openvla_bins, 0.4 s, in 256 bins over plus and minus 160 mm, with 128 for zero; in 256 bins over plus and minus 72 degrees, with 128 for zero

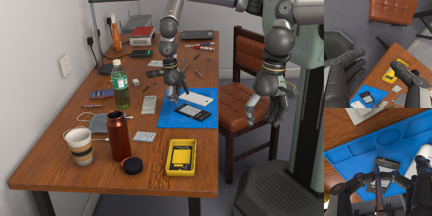R 60 -35 1488, 16 87 46, 39 -48 78, 5, tips 0 -13 129, 23 81 144, 0 10 131, -23 81 144. L 289 34 1012, -8 90 42, -91 10 -40, 52, tips 0 36 145, 23 -34 146, 0 -34 146, -23 -34 146. Base. Camera 770, -8 -87 -49

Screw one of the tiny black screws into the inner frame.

129 129 126 136 207 173 0 128 128 128 128 128 128 128 128 128 128 128 128 128 128 128 128 128 128 106 128 128 128 128 128 128 128 128 128 128 128 128 128 128 128
